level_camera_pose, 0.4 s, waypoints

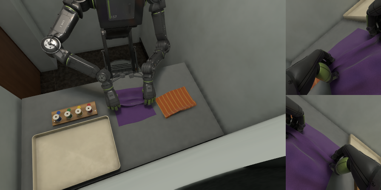R -83 899 370, 10 99 -5, 37 -8 -92, 0, tips 16 39 123, 22 54 125, 4 55 125, -12 49 122, -27 51 109. L 93 907 417, -5 99 -9, -22 8 97, 25, tips 15 -27 124, 21 -66 125, 4 -67 125, -13 -66 121, -28 -68 109. Base. Camera 1703, 8 89 45, 100 -9 0
R479725342510599495537492408000t500500500i500500500m500500500r500500500l500500500 L523727354495599491478508597025t500500500i500500500m500500500r500500500l500500500 B500500500

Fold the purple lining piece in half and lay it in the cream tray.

Rt500506498i499495498m500498499 L523728355495599491477508597019t500497501i500503500m500504500r500504500l500504500
